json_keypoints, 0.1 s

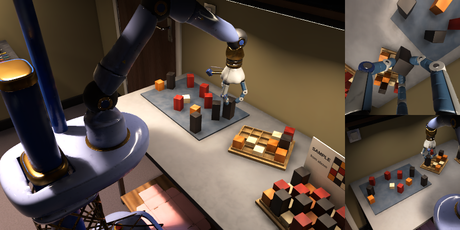R 547 -131 191, 0 0 -100, 97 24 0, 37, tips 0 -25 145, 25 12 146, -24 12 146. Base. Camera -239 -808 817, 49 67 -57, 80 -60 -2
{"arm": {"points": [547.1, -131.5, 311.3, 518.9, -137.9, 191.5, 574.2, -124.5, 191.2], "thumb": [0.0, -24.9, 145.0], "index": [24.6, 12.1, 145.9], "middle": [-24.3, 12.0, 145.8]}, "base": [0.0, 0.0, 0.000]}

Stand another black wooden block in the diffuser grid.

{"arm": {"points": [540.9, -181.5, 306.1, 520.1, -188.2, 186.2, 560.6, -175.5, 186.0], "thumb": [0.0, -19.0, 143.0], "index": [11.6, 6.5, 140.9], "middle": [-10.5, 6.8, 140.9]}, "base": [0.0, 0.2, 0.000]}
